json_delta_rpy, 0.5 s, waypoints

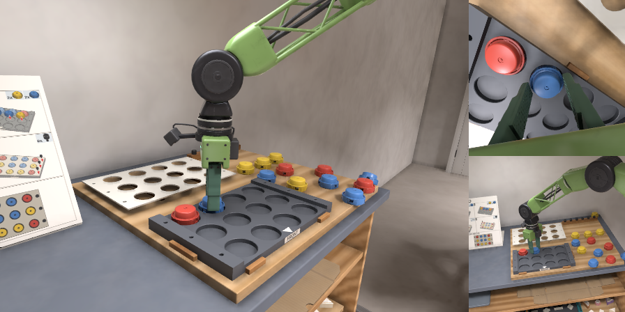R 1106 234 42, 0 1 -100, 22 -97 -1, 49. Base. Camera 1021 793 301, 8 -96 -28, -99 -10 5

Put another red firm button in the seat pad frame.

{"arm": {"position": {"x": -18.1, "y": -31.2, "z": 35.7}, "rotation": {"roll": 0.0, "pitch": -0.1, "yaw": 0.0}, "grip": 0.51}}
